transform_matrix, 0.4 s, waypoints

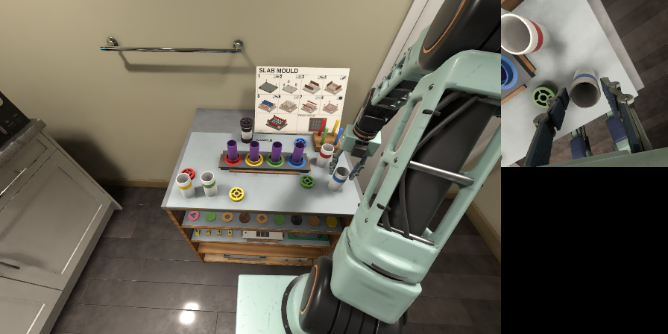R 456 -189 110, 0 0 -100, -34 -94 0, 58. Base. Camera -3 136 685, 64 1 -77, 2 -100 0
matrix: 0.941 -0.340 -0.003 0.456 -0.340 -0.941 -0.004 -0.189 -0.002 0.005 -1.000 0.110; gripper: 0.058
base: 0.000 0.000 0.000

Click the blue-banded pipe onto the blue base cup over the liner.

matrix: 0.940 -0.341 0.000 0.455 -0.341 -0.940 -0.005 -0.189 0.001 0.005 -1.000 0.110; gripper: 0.036
